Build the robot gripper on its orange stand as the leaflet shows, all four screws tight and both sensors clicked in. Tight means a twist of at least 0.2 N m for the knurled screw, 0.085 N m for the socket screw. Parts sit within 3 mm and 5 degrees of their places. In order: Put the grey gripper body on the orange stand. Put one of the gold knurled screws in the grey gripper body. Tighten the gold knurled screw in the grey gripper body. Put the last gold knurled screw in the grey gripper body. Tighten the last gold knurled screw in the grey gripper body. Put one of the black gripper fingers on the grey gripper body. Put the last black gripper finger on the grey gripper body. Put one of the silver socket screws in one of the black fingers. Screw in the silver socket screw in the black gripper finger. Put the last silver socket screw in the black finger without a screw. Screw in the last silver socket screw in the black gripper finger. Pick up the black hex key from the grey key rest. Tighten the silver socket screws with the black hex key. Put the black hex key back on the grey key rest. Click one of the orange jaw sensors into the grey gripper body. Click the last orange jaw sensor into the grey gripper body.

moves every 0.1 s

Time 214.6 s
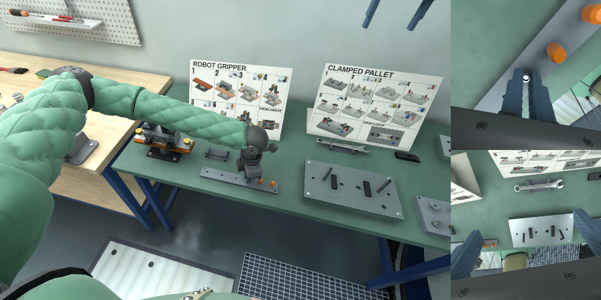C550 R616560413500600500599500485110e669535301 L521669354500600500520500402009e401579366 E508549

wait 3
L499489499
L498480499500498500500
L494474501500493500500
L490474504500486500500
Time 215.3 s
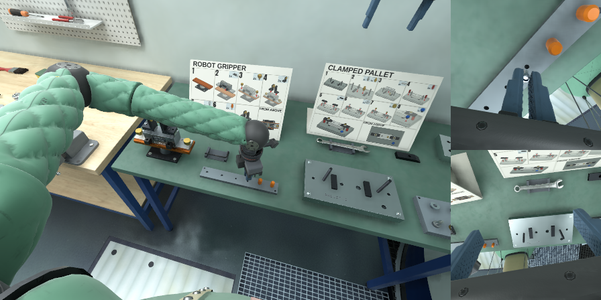C550 R616560413500600500599500485110e669535301 L520662355500600500525500403009e399576366 E508549

L485478506500478500500e485493496
L481482508500471500500e481496494
L478485510500467500500e479499492
L478487509500466500500e478502491
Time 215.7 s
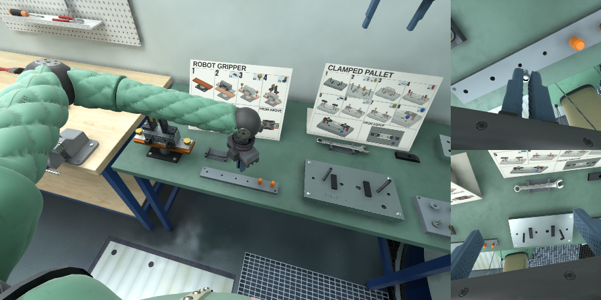C550 R616560413500600500599500485110e669535302 L513654358500600500561500421009e390574363 E508549

L478486510500466500500e479500491
L478487509500467500500e480500491
L479486509500467500500e482500491
L478486510500466500500e481500490
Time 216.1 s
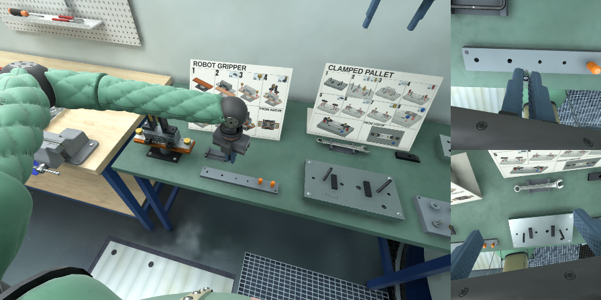C550 R617560413500600500599500485110e669535301 L504649363500600500592500461009e380573359 E508549

L478485510500466500500e481499490
L478487509500467500500e482500490
L478486509500467500500e482499490
L478486509500467500500e485497491
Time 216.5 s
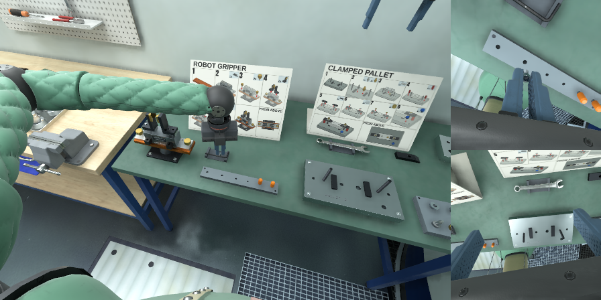C550 R617560413500600500599500485110e670536301 L495643368500600500599500512009e371572354 E508549

L478486510500466500500
L478486510500466500500
L478487510500466500500
L476487511500466500500
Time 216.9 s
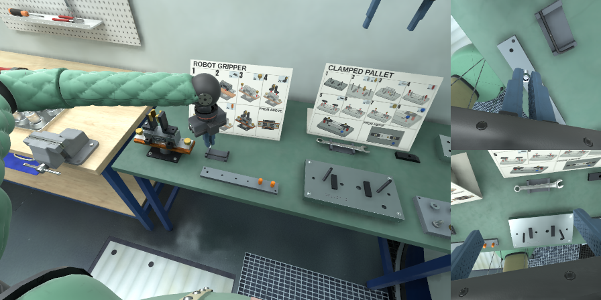C550 R617560413500600500599500485110e670535301 L486637372500600500580500559009e362570348 E508549

L472489514500466500500e484496488
L469490518500467500500e482494487
L466492521500467500500e482495486
L463493523500467501500
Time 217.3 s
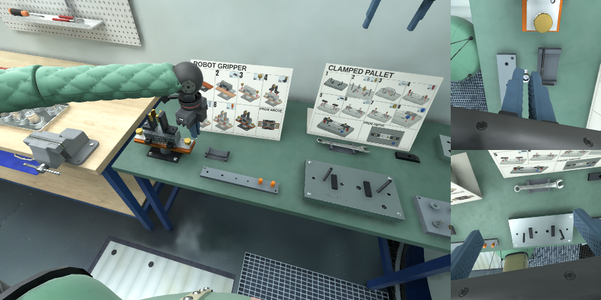C550 R617560413500600500599500485110e670536302 L473633380500600500540500591009e353567341 E508549

L464494522500469501500
L465495520501472500500
L469498516501480500500
L475501511500489500500
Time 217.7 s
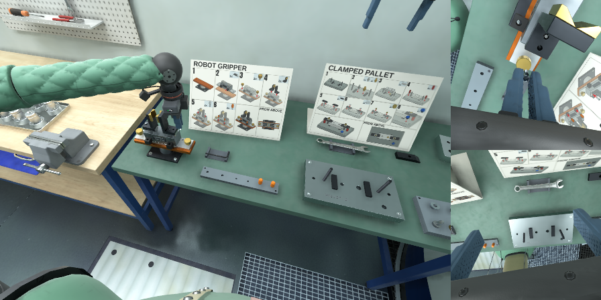C550 R617560413500600500599500485110e670536301 L458632389500600500501500600009e345567334 E508549

L481502507500495500500
L486502503
L493501501
L498500499
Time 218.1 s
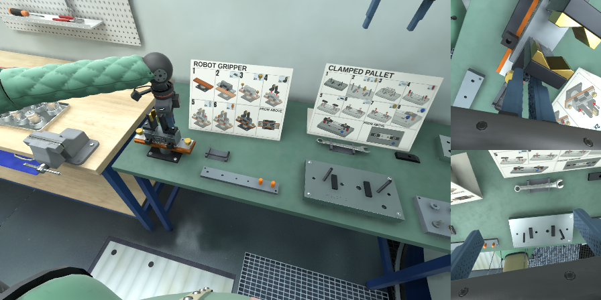C550 R617560413500600500599500485110e670536302 L452633392500600500497500600009e342567330 E508549

L500499499
hold
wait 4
L501498498
hold
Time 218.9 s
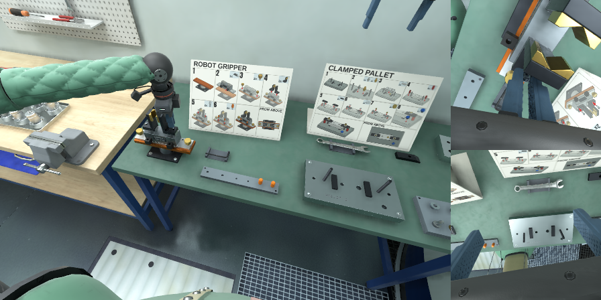C550 R617560413500600500599500485110e670536302 L452633392500600500497500600009e342567330 E508549

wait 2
L500500499
L501502499
L501503499
L500503499
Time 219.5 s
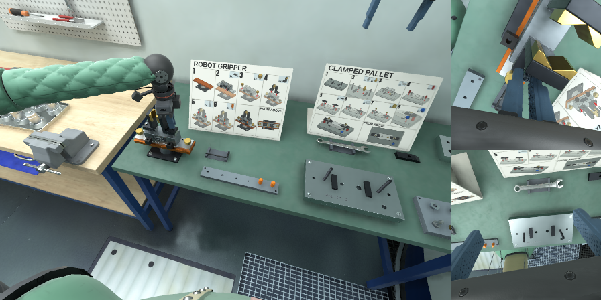C550 R617560413500600500599500485110e670536302 L452635392500600500497500600009e342567330 E508549

L500503499e506501506
L500503499
L500503500
L500504499
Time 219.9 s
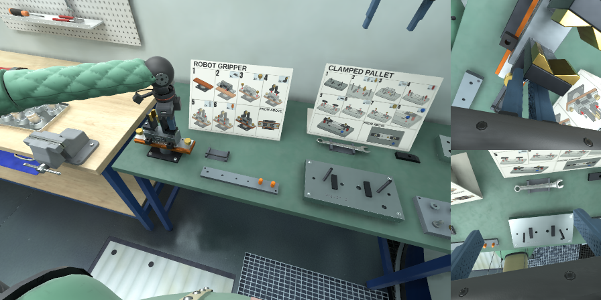C550 R617560413500600500599500485110e670536302 L452637392500600500497500600009e342567331 E508549

L500503499
L500502499
L500499499
hold
hold
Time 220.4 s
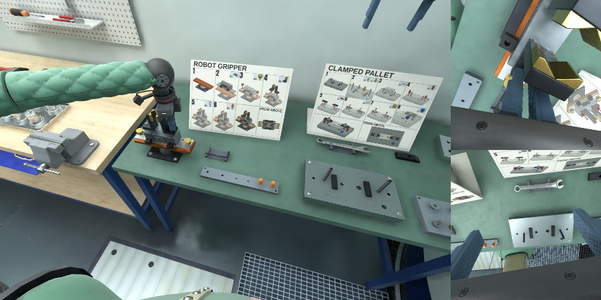C550 R617560413500600500599500485110e670536302 L452638392500600500497500600009e342568331 E508549

hold
hold
hold
L500499499500522500500
L500499499501544500500
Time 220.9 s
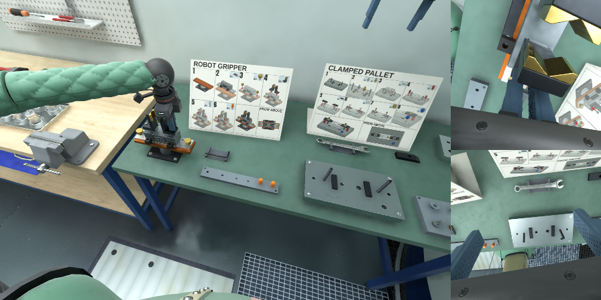C550 R617560413500600500599500485110e670536302 L452638392500600500520500598009e342568331 E508549

L500499499501552500500e506499506
L500499499500552500500
L500499499500553500500e505496506
L500499499500553500500
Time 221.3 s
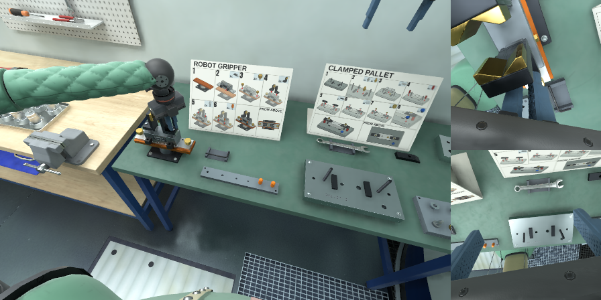C550 R617560413500600500599500485110e670536302 L452638392500600500584500554009e342566331 E508549

L500499499500553500500
L500499499500553500500e505498506
L500499499500552500500
L500499499500552500500
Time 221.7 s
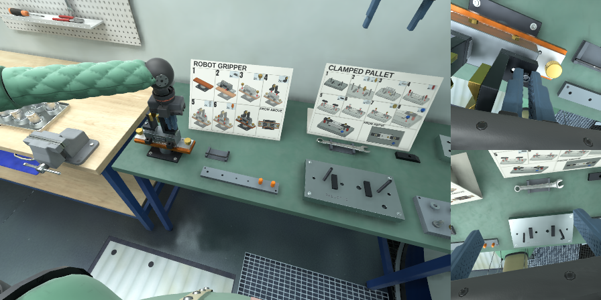C550 R617559413500600500599500485110e670535302 L452637392500600500597500477009e342564331 E508549

L500499499500553500500e505497506
L500499499500552500500
L500499499501553500500
L500499499501553500500
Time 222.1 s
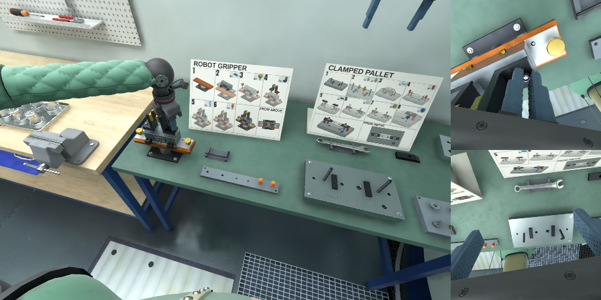C550 R617560413500600500599500485110e670535302 L452637392500600500551500414009e342563331 E508549

L500499499500553500500e505497506
L500499499500552500500
L500499499500552500500
L500499499500553500500e505497506
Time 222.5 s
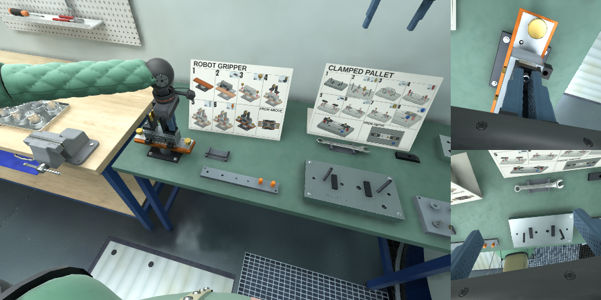C550 R617560413500600500599500485110e670536302 L452638392500600499474499404009e342562332 E508549

L500499499501552500500
L500499499501552500500
L500499499500553500500
L500499499500553500500e505496506
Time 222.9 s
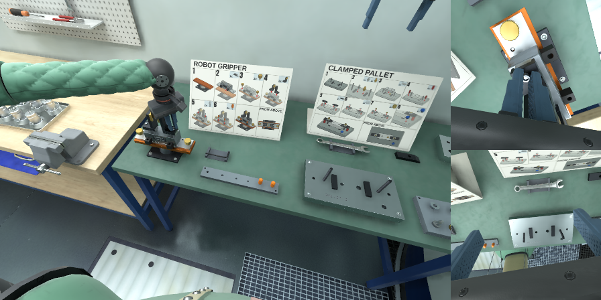C550 R617560413500600500599500485110e670536302 L452638392500600500412500452009e342560332 E508549

L500499499500552500500
L500499499500552500500
L500499499500552500500
L500499499500553500500e504498505
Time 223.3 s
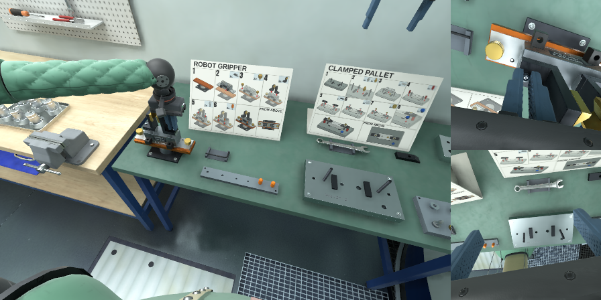C550 R617560413500600500599500485110e670536302 L452638392499600500404500529009e343559333 E508549

L500499499500553499500
L500499499500549500500
L500499499500531500500
L500498499500511500500
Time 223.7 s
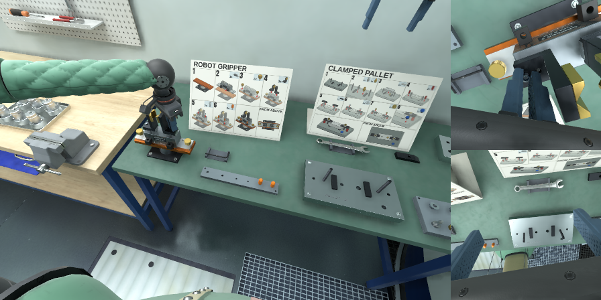C550 R617560413500600500599500485110e670536302 L452638392499600500435500576009e343558333 E508549

hold
hold
L500498499501500500514
L500498499501500500505
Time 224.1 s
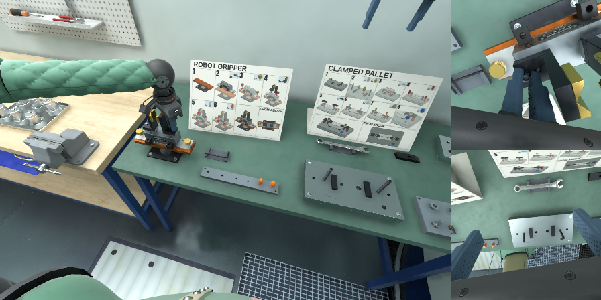C550 R617560413500600500599500485110e670536301 L452638392499600500436499576009e343558333 E508549

hold
hold
L500499499500496500500e504499505
L500499499500478500500e504500505
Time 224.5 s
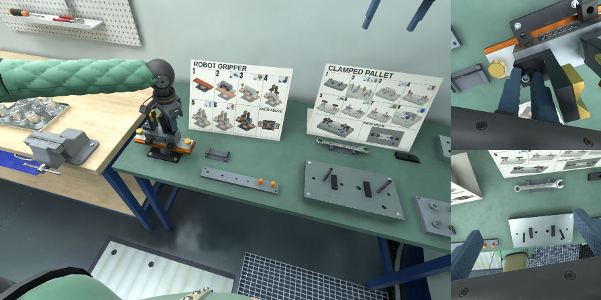C550 R617560413500600500599500485110e670536302 L452638392500600500430500572014e343558333 E508549

L500499499500458500500
L500499499500450500500
L500499499500448500500e505504505
L500498499500446500500
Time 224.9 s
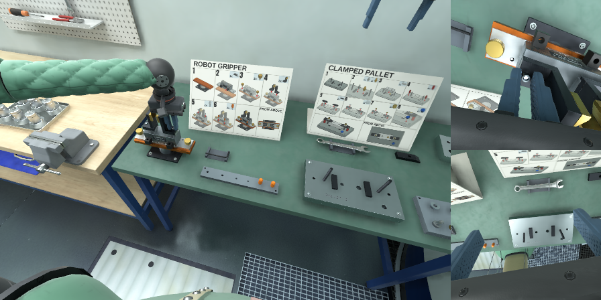C550 R617560413500600500599500485110e670536302 L452638392500600500400500504014e343559332 E508549

L500498499500448500500
L500499498500448500500e504505504
L500499498500448500500
L500498499500448500500
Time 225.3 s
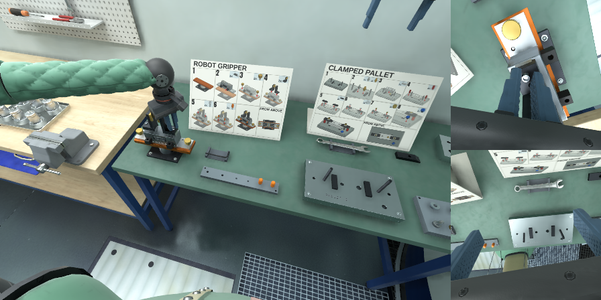C550 R617560413500600500599500485110e670535302 L452638392500600500427500432014e342560332 E508549

L500499499500448500500e505503505
L500499499500448500500
L500498499500448500500
L500498499500447500500
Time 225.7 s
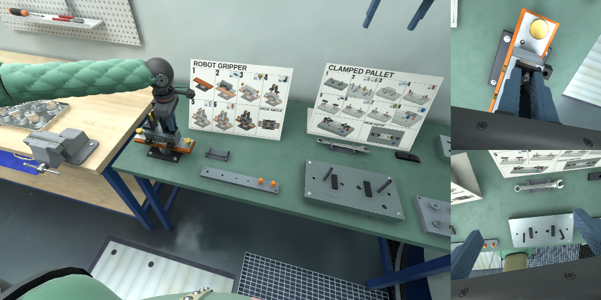C550 R617559413500600500599500485110e670535302 L452637392500600500498500400014e342561332 E508549

L500499499500447500500e506506505
L500499499500448500500
L500499499500448500500e505503505
L500500498500447500500
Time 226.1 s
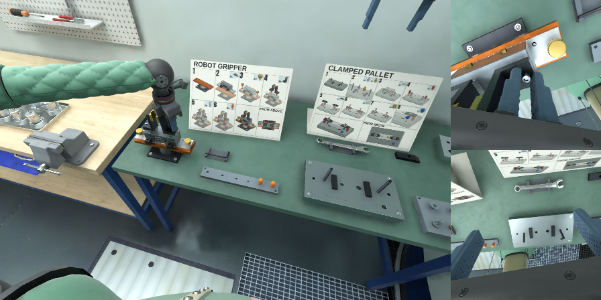C550 R617560413500600500599500485110e670536302 L452638392500600500570500428014e342563331 E508549

L501498499500448500500
L500499498500447500500e506507505
L500498499500448500500
L500498499500447500500e504505504
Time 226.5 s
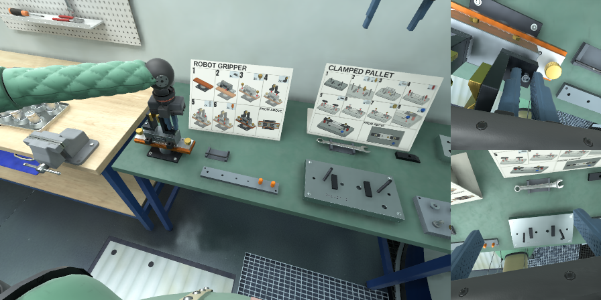C550 R617560413500600500599500485110e670535302 L452638392500600500600500501014e342565331 E508549

L500499499500448500500
L500499499500448500500
L500499499500447500500e504505504
L500498499500447500500
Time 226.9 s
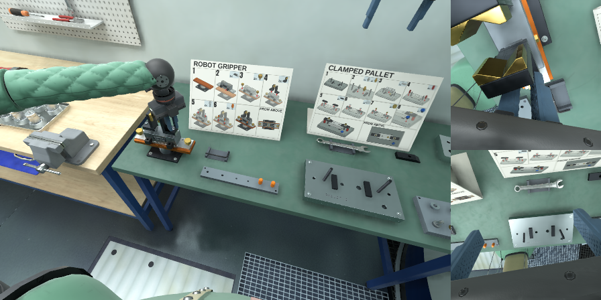C550 R617560413500600500599500485110e670536302 L452638392500600500570500571014e342566331 E508549

L500498499500450500500
L500499498500469500500
hold
L500499499500499500500
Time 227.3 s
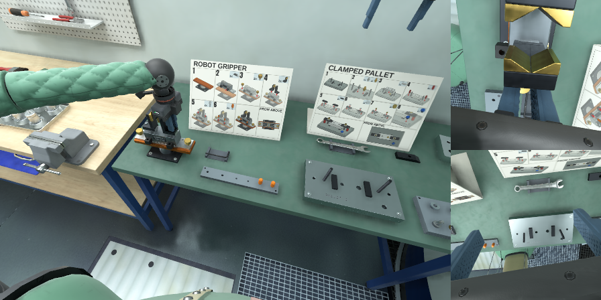C550 R617560413500600500599500485110e670536302 L452638392500600500539500592014e342568331 E508549

L500498499500500500487
hold
hold
hold
L500499499500504500500
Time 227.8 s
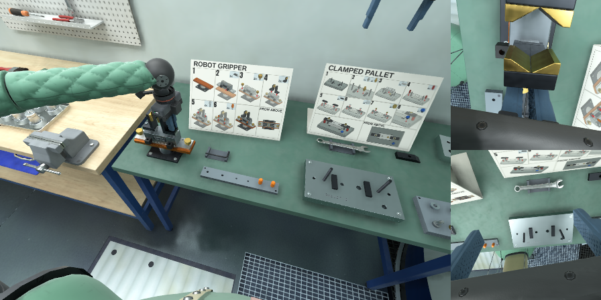C550 R617560413500600500599500485110e670536302 L452638392500600500539500592009e342568331 E508549

L500499499500522500500e505497506
L500499499501542500500
L500499499500551500500
L500499499500553500500e505497506
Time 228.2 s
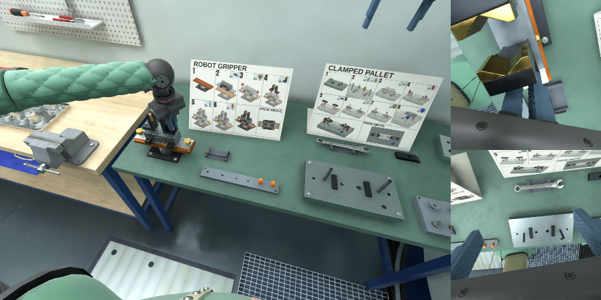C550 R617560413500600500599500485110e670536302 L452638392500600500580500561009e342566331 E508549

L500499499500553500500
L500499499500552500500
L500499499500553500500
L500499499500553500500e505497506
